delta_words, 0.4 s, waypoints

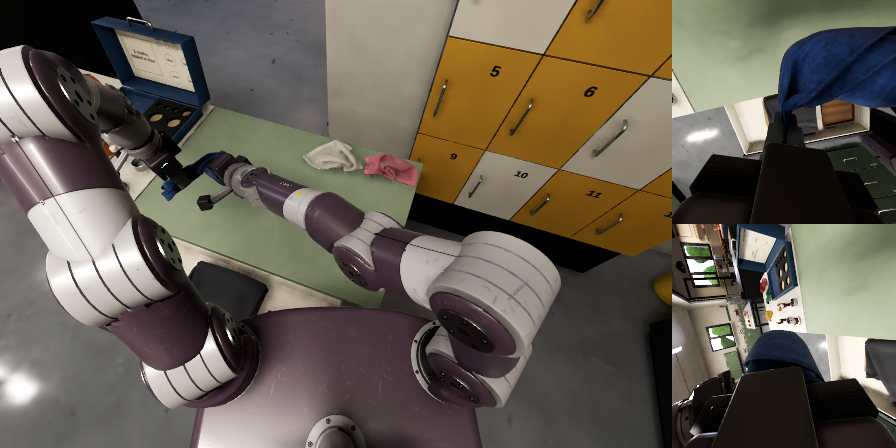R -292 565 482, -67 43 60, 43 89 -17, 9. L -361 563 442, 9 99 11, 72 1 -70, 8. Base. Head 0 60. Camera 1070, 0 87 50, 100 0 0

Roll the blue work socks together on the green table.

R right 0 tipnear 16 cw 11 tipleft 15 close 8 L right 11 down 4 away 4 tipaway 2 ccw 3 tipright 2 close 3 B500500500
